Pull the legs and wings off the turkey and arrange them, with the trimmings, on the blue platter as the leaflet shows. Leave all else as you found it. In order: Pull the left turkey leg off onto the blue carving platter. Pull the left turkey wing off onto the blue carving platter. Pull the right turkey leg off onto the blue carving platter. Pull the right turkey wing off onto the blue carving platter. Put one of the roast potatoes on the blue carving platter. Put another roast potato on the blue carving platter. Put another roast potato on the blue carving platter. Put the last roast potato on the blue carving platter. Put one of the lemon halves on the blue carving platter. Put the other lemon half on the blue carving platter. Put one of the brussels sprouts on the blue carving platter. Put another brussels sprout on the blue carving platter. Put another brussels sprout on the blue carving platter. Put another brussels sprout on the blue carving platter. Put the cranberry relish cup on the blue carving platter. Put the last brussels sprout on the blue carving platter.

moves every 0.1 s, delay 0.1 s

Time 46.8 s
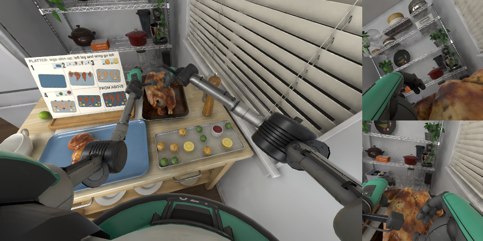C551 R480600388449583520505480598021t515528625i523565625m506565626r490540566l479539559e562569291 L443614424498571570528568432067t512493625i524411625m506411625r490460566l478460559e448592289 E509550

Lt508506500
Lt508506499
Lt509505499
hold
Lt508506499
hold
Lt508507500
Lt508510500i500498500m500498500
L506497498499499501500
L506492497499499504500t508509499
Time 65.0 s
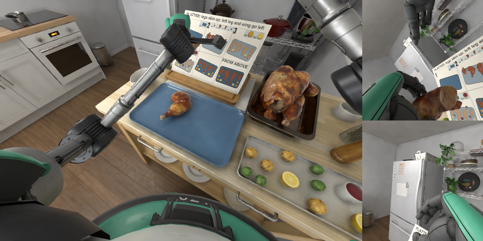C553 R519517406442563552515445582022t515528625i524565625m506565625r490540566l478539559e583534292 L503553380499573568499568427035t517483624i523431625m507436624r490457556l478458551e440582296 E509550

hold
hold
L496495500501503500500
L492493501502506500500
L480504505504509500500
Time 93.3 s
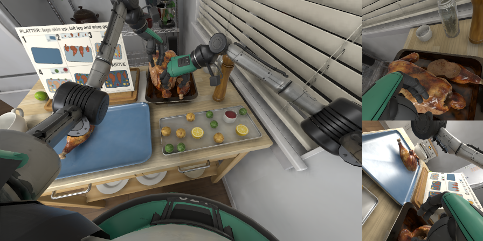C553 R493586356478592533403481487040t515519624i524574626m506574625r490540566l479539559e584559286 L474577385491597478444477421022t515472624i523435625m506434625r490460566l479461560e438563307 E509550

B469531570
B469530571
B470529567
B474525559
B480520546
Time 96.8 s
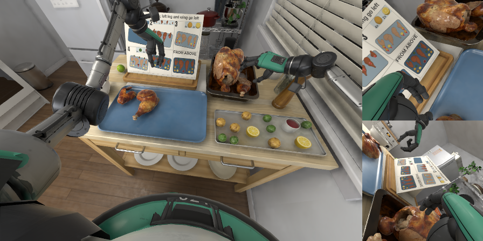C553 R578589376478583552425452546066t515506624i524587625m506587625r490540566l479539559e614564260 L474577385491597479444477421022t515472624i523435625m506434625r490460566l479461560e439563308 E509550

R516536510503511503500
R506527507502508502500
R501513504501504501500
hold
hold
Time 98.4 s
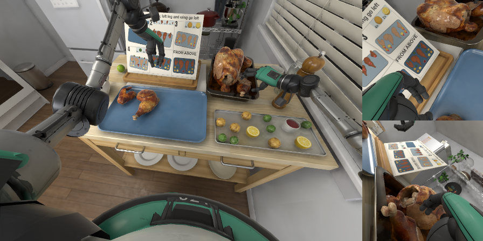C553 R584603381482580557435447554066t515506624i524587625m506587625r490540566l479539559e609573259 L474577385491597479444477421022t515472624i523435625m506434625r490460566l479461560e439563308 E509550

R496516507
R497515507
R497512506t500504500i500497500m500497500
R498510506t500506500i500494500m500495500
R498510505t500506500m500495500
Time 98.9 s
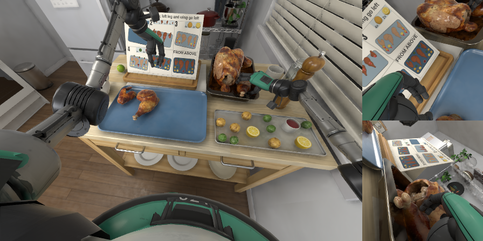C553 R582611384482580557434448554065t515507624i524587625m506586625r490540566l479539559e604576263 L474577385491597478444477421022t515472624i523435625m506434625r490460566l479461560e439563308 E509550

R498507504t500505500i500495500m500495500
Rt500499500i500495500m500496500
Ri500495500m500496501
Ri500501500m500496501
Ri500501500m500496501
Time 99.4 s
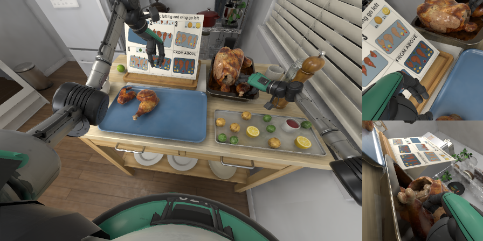C553 R582614386482580557434448554051t515512624i524580625m506576625r490540566l479539559e602576265 L474577385491597479444477421022t515472624i523435625m506434625r490460566l479461560e439563308 E509550

Rt501510500i500496500m500497499
Rt501509500r500500499l500501499
Rr500500498
Rt500508499i499495500m500495499l500501498
Rt500509499i499494499m500494499r500501498
Rt500511499i499493499m500493499r500501498
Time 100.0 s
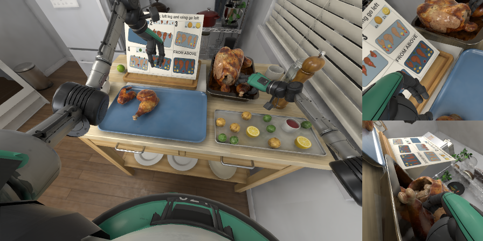C553 R582614386482580557434447554047t515515624i524578626m506575625r490540564l478540557e602576265 L474577385491597478444477421022t515472624i523435625m506434625r490460566l479461560e439563308 E509550

Rt501511498i499493499m500492498l501500499
R500499499t501513498i499492499
R500494497t501514498m501492498r500500499e507495497
R500488493
R500480487t501516498i499491499m501492498r500500499l500500499
R498476481t501519497i499489498m500492498
R498473479t501520496i499488498r500500499
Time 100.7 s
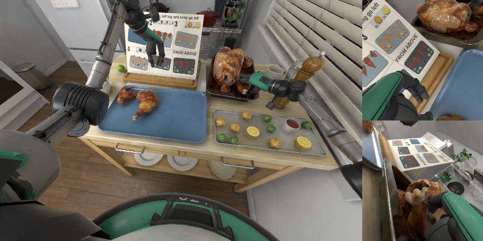C553 R581611383482581557434448554044t515515624i524577625m506572625r490541562l479540556e606575262 L474577385491597478444477421022t515472624i523435625m506434625r490460566l479461560e439563307 E509550

R498474478t501521496i499487498m500493499
R499474478t501522496i498486498r500501499
R498475479t501523496i498485498m500495499l500501499
R499478482500499500500t501524495i497485497
R499482486t501525494i497484497m500495498r499500499
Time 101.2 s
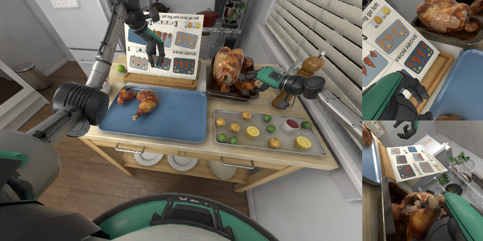C553 R581598372482581557434448554040t515517624i525577626m506568625r490541561l479540555e616569251 L474577385491597478444477421022t515472624i523435625m506434625r490460566l479461560e439563307 E509550

R499489492
Rt502527493i498483496m500494497
hold
Rt502528493i498481496m500492498r500500499l500500499
R500498499t502529492i497481496m500492497
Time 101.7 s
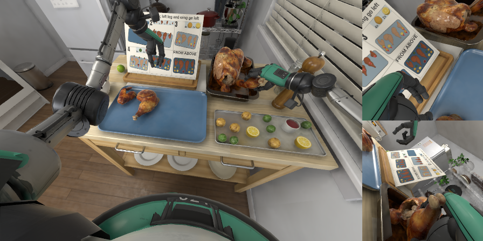C553 R580594368482581556433448554039t516518624i525577626m506568624r490541560l478541555e619567248 L474577385491597478444477421022t515472624i523435625m506434625r490460566l479461560e439563307 E509550

Rt502530491
Rt502532491i497480496m500492497r500501499
hold
Rt502533490i497478495m500490497l501500499
R500498499t503534489m500490496r500500499 Lt500503500i500497500m500498500
R498494492t503535489i496477494m500489496 L500497499502499498500t500508500i500492500m500492500
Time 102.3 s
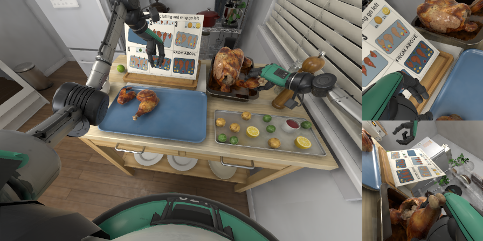C553 R580594368482581556433448553039t515518624i525577626m506567624r490542559l478541553e619567247 L474577385491597478444477421022t515472624i523435625m506434625r490460566l479461560e439563307 E509550

R496488483t503536488e511488486 L500495498504499495500t500513500i500487500m500487500
R492480472t504537488i496476494e517479477 L500492495507498490500t500517500i500483500m500483500
R488473463t504538487m500488496r500501499l500501499 L502490493510498487500t500518500i500482500m500482500
R482470460500500505500t504539486i496475493m500488495 L504489491512497486500t500519500i500482500m500482500
R478471462500500510500 L506490489512497485500t500515500i500486500m500485500
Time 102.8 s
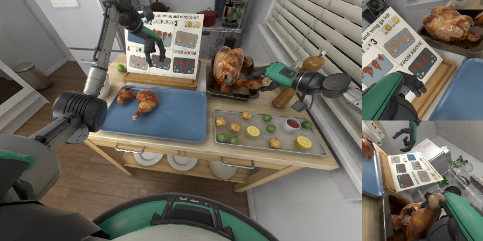C553 R578586358482581556434448554038t516519624i525577626m506567624r490542558l479541553e625559238 L475574384504599488444492418058t515489625i523416625m507416626r490460566l479461560e436569304 E509550

R476475468500500515500t504541485i496474493m500487495 L509494488512497485500
R475478474500500518500 L511496487512497485500
R474481480500500519500t504543483i496473492m500486494r500500499 L514497485512497485500
R472483483501500519500 L515498484512497486500
R470485486501499519500t504544482i496472492m500485494l500500499 L516499483513497486500
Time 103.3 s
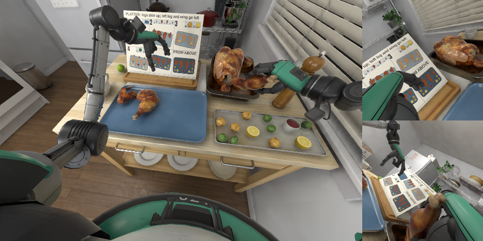C553 R563573342460572557452431554038t516519624i525577626m506567624r490543557l478542552e628552225 L481571378532594513452528417088t515504625i524402625m507401626r490460566l479461560e435588290 E509550

R470487489500500519500 L518500483513497486500
R470489493500500519500 L518501483513497486500e505526464
R470491496501500519500 L520502483513497486500e500523463
R470492500501500519500 L520504483513497486500e499520462
R471494503501500519500 L521505483513497486500e497517462
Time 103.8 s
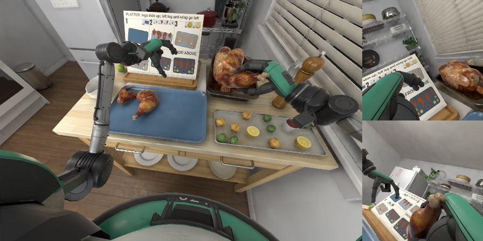C553 R549567338440556557475419554038t516519624i524577626m506567625r490543556l478542551e624564225 L490570372550580534466554423088t515504625i524402625m507401626r490460566l479461560e436599275 E509550

R472496506501500519500 L521505484514497487500e497514463
R473499508500500519500 L521505485514497487500e495511466
R475501511500500519500 L520505486514497487500e499509469
R477503513501501519500 L520505488515497487500e499507473
R480505516501501519500 L519506490515496487500e497504480
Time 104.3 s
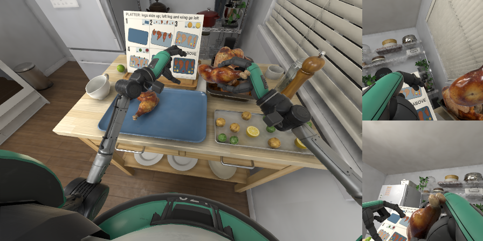C553 R534565342425533557504416553038t516519624i524577626m506567624r490543556l478542551e609587230 L501572365563555555485577438088t515504625i524402625m507401626r490460566l479461560e435606258 E509550

R483506519501500519500 L519507492515497487500
R486509524501500517500 L518507495515497488500
R489511528501501515500 L517506498515497488500
R493511526500500510500 L515505501514497488500
R498508521 L512504503514497489500
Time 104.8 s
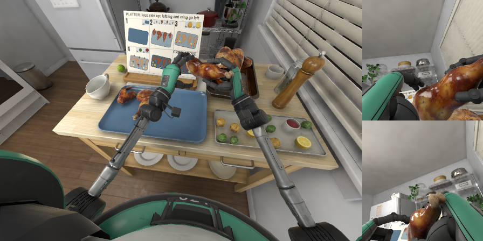C553 R525569353419508558530420552038t516519624i524577626m506567624r490543556l478542551e577605235 L511573362568524569507592461088t515504625i524402625m507401626r490460566l479461560e434606252 E509550

R501504511 L509503503512497492500
R501500503 L506502502508498494500
R500499499 L503500501504499497500
hold
hold
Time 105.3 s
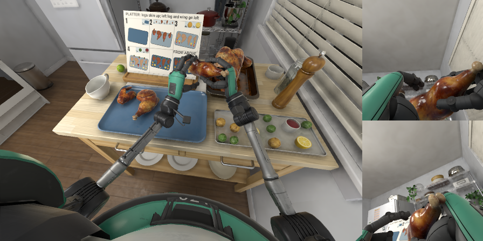C553 R524571359419505558533422553038t516519624i524577626m506567624r490543556l478542551e572606239 L515574363567502574521595478088t515504625i524402625m507401626r490460566l479461560e435606258 E509550

hold
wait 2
L500499499
R501499499
hold
Rt504544482i496471491m500486495r500501499
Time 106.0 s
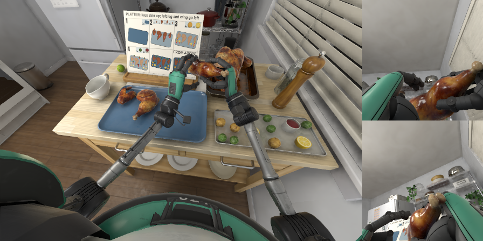C553 R525571359419505558533422553038t516519624i524577626m506567624r490543556l478542551e572606239 L515574363567502575521595479088t515504625i524402625m507401626r490460566l479461560e435606258 E509550

L500499499
hold
L500499500501500499500
L501500502503500496500
L502501504505500493500
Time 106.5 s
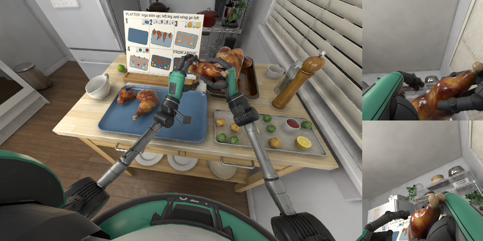C553 R525571359419505558533422553038t515519624i524577626m506567625r490543556l478542551e572606239 L515574363567502575521595479088t515504625i524402625m507401626r490460566l479461560e435606258 E509550

L504503505507499490500
L505503507508499489500
L507502508507499491500
L507499509505500494500
L509497509502500497500
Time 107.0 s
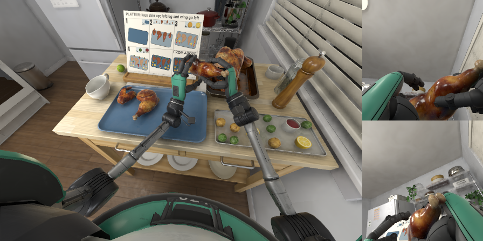C553 R525571359419505558533422553038t515519624i524577626m506567625r490543556l478542551e572606239 L517574366565482574536593490088t515504625i524402625m507401626r490460566l479461560e441604265 E509550

L509496510t500496500i500505500m500504500
L508496509
L506498507500500500500i500505500m500504500
Lt500497500i500505500m500505500
L501499501t500496500i500505500m500505500
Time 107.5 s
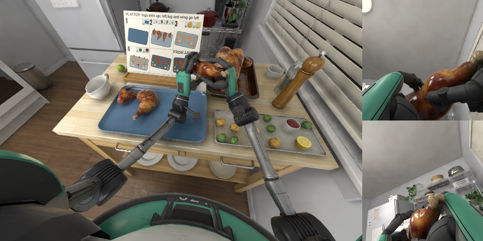C553 R525571359419505558533422553038t514519624i524577626m505568625r490543556l478542551e572606239 L521573371564479574539592492079t515501625i523407625m507405626r490460566l479461560e447602270 E509550

Li500505500m500505500
Lt500497500i500505500m500505500
Lt500497500i500505500m500505500
Lt500497500i500505500m500505500
Lt500497500i500505500m500505500
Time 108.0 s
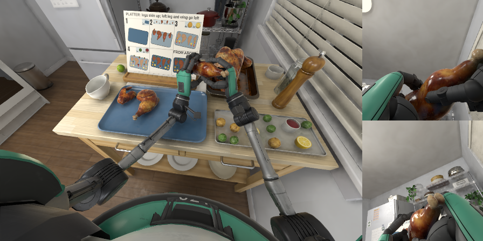C553 R525571359419505558533422552037t513520624i524577626m505568625r490543556l478542551e572606239 L521573371564479574539592492067t515496625i523415625m506413626r490460566l479461560e447602270 E509550

Rt508544482 Lt500497500i500505500m500501500
Lt500502500i500505500
Li500505500
Li500505500
Li501500500
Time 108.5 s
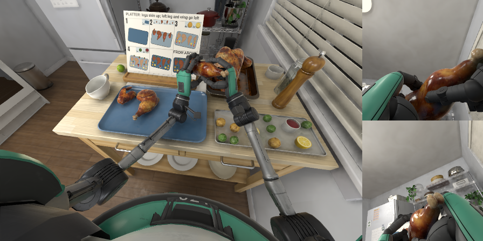C553 R525571359419505558533422552037t514520624i524577626m505568625r490543556l478542551e572606239 L521573371564479574539592492063t515496625i523422625m507414626r490460566l479461560e447602270 E509550

Lt500483500i500507499m500508499r500499499l500500498
Lt502464495i499516497m499517496r500500497
Rt504526493i497483496m500492498 Lt503450488i497524494m499524493l501500497
Rt500502500i500498500m500499500 Lt503454488r500500497
Rt500499500i500501500m500501500 Lt503454486i497526493m499527492r500500497l501499498
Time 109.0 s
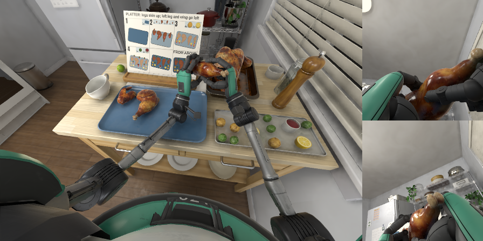C553 R525571359419505558533422553038t514519624i524577626m505567625r490543556l478542551e572606239 L521573371564479574539592492052t516489624i524426625m506418625r490460562l479461557e447602270 E509550

Rt500498500i500502500m500502500 Ll501500498
Ri500503500m500503500 Lt502457487r500500497l500500498
Rt500499499i500503500m500503500 Lt500458487l500500498
Rt500495499i500507499m500510500r500499502l500499501 Lr499499497l500500498
Rt500490500i500511500m501515501r500498506l501498505
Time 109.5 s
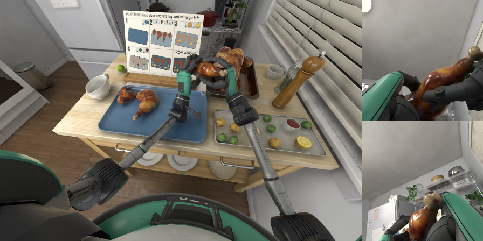C553 R525571358419505558533422553046t514514624i524580626m505570625r490543556l478542551e572606239 L521573371564479574539592492047t517486624i523428625m506420625r490459559l479460555e447602271 E509550

Rt501489500i499510500m501514501r500498504l500499504 Ll500499498
Ri499504500m501509500r500497504l501499503 Lr500499499
Rt501499500i499499500r500498504l500500502
Rt500503501i500496500 Lt502461489m500525492r500499499l500499499
R503500497t500504500l500500502
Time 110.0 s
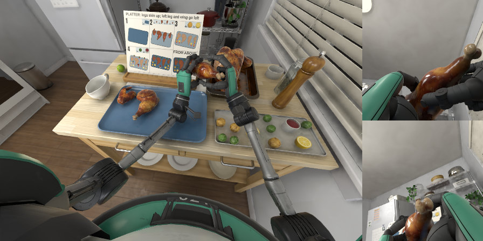C553 R525571359419505558533422553070t515503624i523589625m506586625r490540562l478540555e572606239 L521573371564479574539592492044t515483623i523429625m506420625r490457557l478459552e447602271 E509550

R508499493r500500502
R515499488t500501500l500500502
R521498484
R522498483r500501501
R518498487l501499501
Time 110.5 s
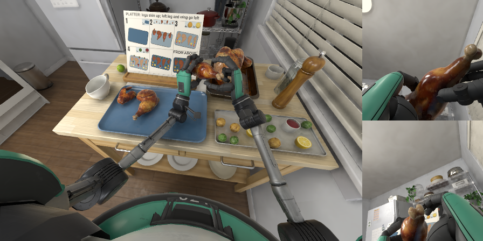C553 R531571354419505558533422553065t515507624i524587626m506587625r490539565l478540558e576606234 L521573371564479574539592492043t515483623i523429625m507420625r490457556l478458552e447602271 E509550

R512499492l501499501
R505499496
hold
hold
L500496500499501503500
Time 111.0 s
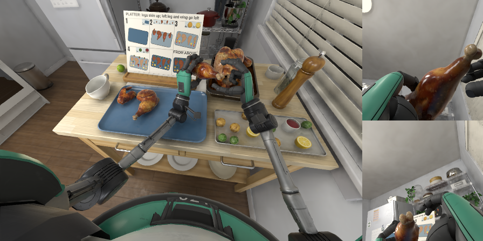C553 R536571350419505558533422553065t515506624i524587626m506587625r490540566l479539559e579605230 L521573371564479574539592492043t515483623i523429625m507420625r490457556l478458552e447602271 E509550

L499494500498503507500
L496491499497505512500
L493491498495506516500
L489493496495507518500
L487496496496508518500
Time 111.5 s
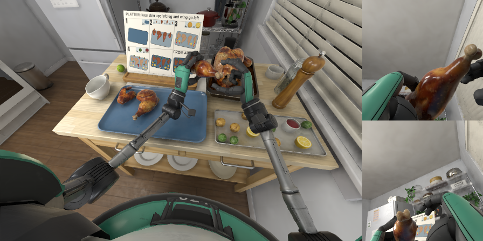C553 R536571351419505558533422553065t515507624i524587626m506587625r490540566l479539559e579605230 L520570371572495570521597485043t514483623i523429625m507420625r490457556l478458551e434600271 E509550

L485500496497508518500
L484503496497507518500
L482506495497507519500
L481509494498508519500
L479511494499508518500
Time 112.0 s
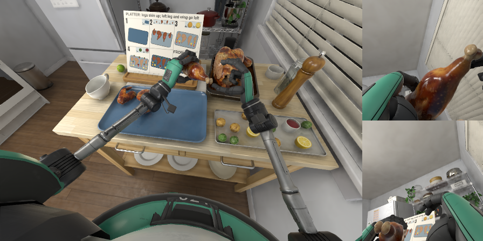C553 R536571351419505558533422553065t515507624i524587626m506587625r490540566l479539559e579605230 L513573369577521560489597480043t514483623i523429625m507420625r490457556l478458551e416591275 E509550

L478513494499508518500
L478516494499507519500
L478517494499507519500t504462490m498526491l500500499
L478518493500508519500
L478518493501508519500
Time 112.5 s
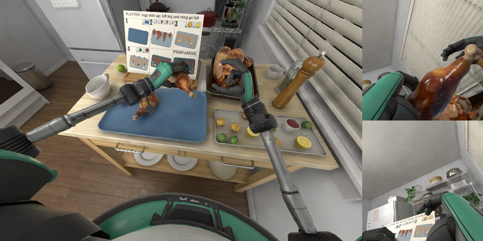C553 R536571351419505558533422553065t515507624i524587626m506587625r490540566l479539559e579605230 L503582365573547550456588482043t515483623i523429625m507420625r490457556l478458551e397570280 E509550

L479520494501508519500
L481520494501508519500
L483520494502508519500
L485520494503507518500
L487520495503507518500
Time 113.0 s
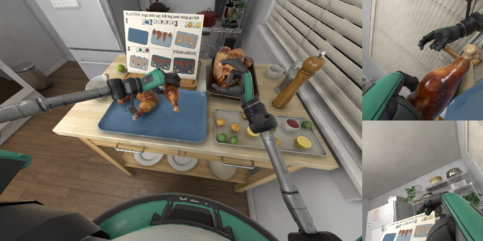C553 R536571351419505558533422553065t515507624i524587626m506587625r490540566l479539559e579605230 L493593362560568543427569493043t516483623i523429625m505420625r490457556l478458551e391553283 E509550

L490519496503507518500
L493517497504508518500
L496515497504507517500
L498511498503505514500
L499506498502504510500
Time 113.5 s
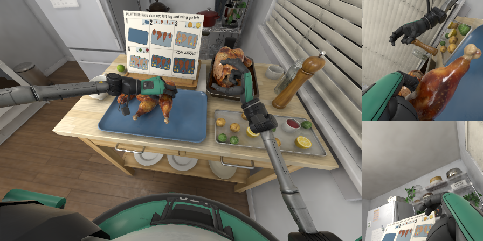C553 R536571351419505558533422553065t515507624i524587626m506587625r490540566l479539559e579605230 L487604360542580542410543508043t516483623i523429625m505420625r490457556l478458551e392544287 E509550

L499502499t501462490i498523493
hold
hold
hold
L502500500498500502500
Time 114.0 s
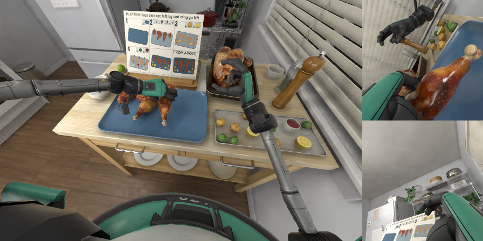C553 R536571351419505558533422553065t515507624i524587626m506587625r490540566l479539559e579605230 L487606360536583543407534512043t515484623i523430625m505420625r490457556l478458551e393542289 E509550

L503502500497501505500
L505504501495502509500
L506507501493502511500
L507508501492502513500
L506509501492502514500e528474522
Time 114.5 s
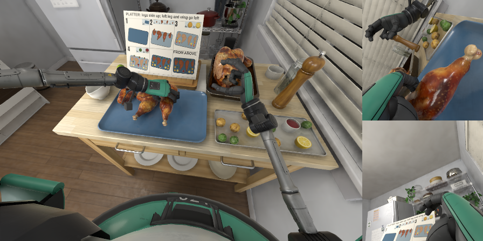C553 R536571351419505558533422553065t515507624i524587626m506587625r490540566l479539559e579605230 L488610360526590535403523512043t515484623i523430625m505420625r490457556l478458551e398537294 E509550

L505508502493502513500
L505507502494502511500
L503509500496501507500
L501508500498500503500
L500506499499500501500
